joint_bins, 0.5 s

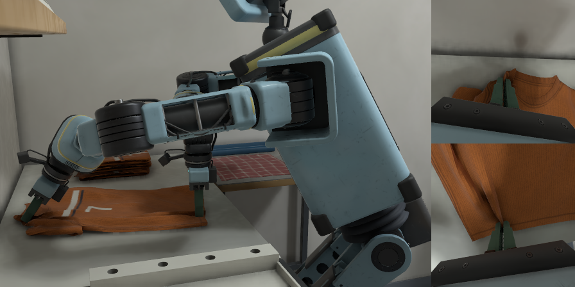R joints 114 -13 -103 99 -96 78 -84, 292 140 815, 0 1 -100, 30 -95 -1, 4. L joints 112 35 -103 80 51 -61 78, 693 266 818, 55 17 -81, 29 -96 0, 4. Torso joints 386. Base. Camera -9 1208 1251, 23 -95 -23, -97 -23 -1

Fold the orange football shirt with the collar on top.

139 136 141 140 139 137 130 14 142 126 128 132 139 118 125 13 128 128 128 128
